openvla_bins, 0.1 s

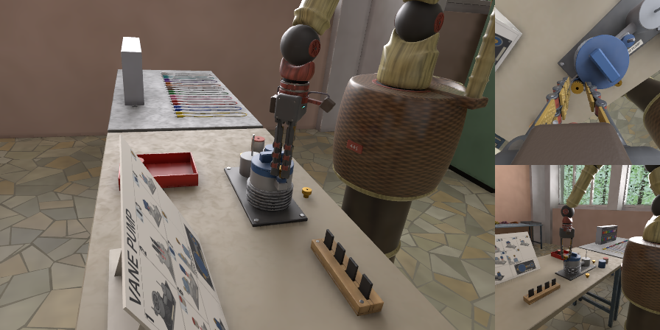R 88 0 859, -8 90 43, 39 -37 85, 34. Base. Camera 515, 7 -90 -43

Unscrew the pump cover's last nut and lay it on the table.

128 128 128 127 149 138 0 128 128 128
